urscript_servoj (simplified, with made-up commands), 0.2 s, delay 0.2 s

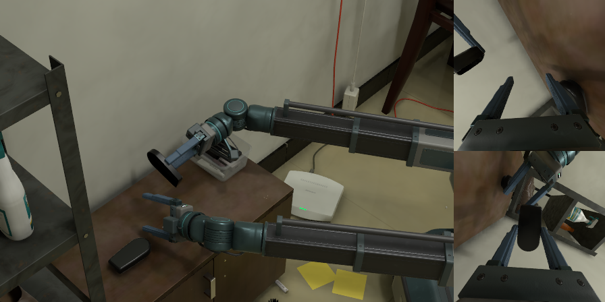R joints 14 125 180 85 -59 -18, 903 -175 531, 71 71 -7, -20 29 94, 49. L joints -9 163 177 52 -37 6, 952 -86 460, 72 -59 -37, 2 55 -84, 70. Torso joints 60. Camera 795 1108 1817, -2 -72 -69, -100 2 1
right: servoj([0.2474, 0.125, 0.180, 1.4911, -1.0336, -0.3106])
right: rq_move(100)
left: servoj([-0.1551, 0.163, 0.177, 0.9127, -0.6442, 0.1017])
left: rq_move(32)
set_torso([0.060])

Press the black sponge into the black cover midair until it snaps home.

right: servoj([0.2807, 0.113, 0.168, 1.5535, -0.9364, -0.5916])
right: rq_move(101)
left: servoj([-0.2269, 0.152, 0.167, 0.4553, -0.5105, 0.3738])
